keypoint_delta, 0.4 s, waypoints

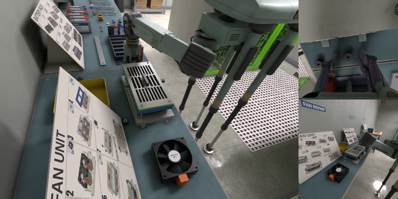R -48 492 737, 0 100 0, -99 0 -16, 59. Base. Camera 513, 7 70 71, 100 -9 0

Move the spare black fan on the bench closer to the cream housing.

R522395467499501499499501501
